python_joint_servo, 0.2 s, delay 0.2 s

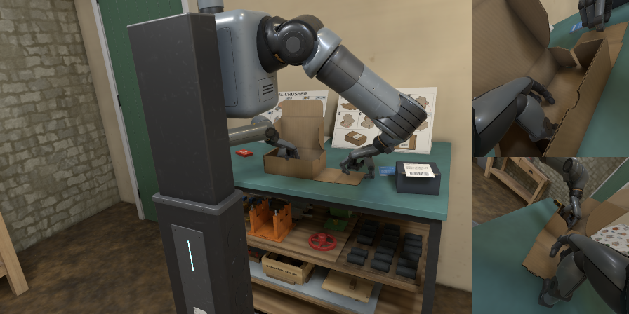R joints 11 48 -23 87 94 -69 -83, 470 -266 16, 2 14 -99, 7 99 14, 29, tips 17 15 108, 27 77 109, 6 44 75, -13 40 67. L joints 5 12 -40 97 6 -56 12, 492 16 19, 0 0 -100, -84 54 0, 27, tips 15 -15 123, 26 -73 124, 6 -44 67, -13 -42 59. Torso joints 760. Base. Camera -665 -506 482, 79 53 -30, 53 -84 -10
right.servo_j([0.184, 0.835, -0.408, 1.518, 1.646, -1.198, -1.444])
right.gripper.move(0.029)
right.move_thumb(0.017, 0.015, 0.108)
right.move_index(0.027, 0.077, 0.109)
right.move_middle(0.006, 0.044, 0.075)
right.move_ring(-0.013, 0.040, 0.067)
left.servo_j([0.085, 0.215, -0.702, 1.691, 0.101, -0.983, 0.202])
left.gripper.move(0.027)
left.move_thumb(0.015, -0.015, 0.123)
left.move_index(0.026, -0.073, 0.124)
left.move_middle(0.006, -0.044, 0.067)
left.move_ring(-0.013, -0.042, 0.059)
torso.move(0.760)
base.move(0.000, 0.000, 0.000)

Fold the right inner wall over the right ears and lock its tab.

right.servo_j([0.199, 0.821, -0.416, 1.485, 1.643, -1.199, -1.459])
right.move_middle(0.006, 0.043, 0.075)
left.servo_j([0.078, 0.214, -0.708, 1.641, 0.096, -0.935, 0.200])
left.gripper.move(0.012)
left.move_thumb(0.017, -0.024, 0.123)
left.move_index(0.026, -0.070, 0.124)
left.move_ring(-0.013, -0.041, 0.060)
torso.move(0.759)
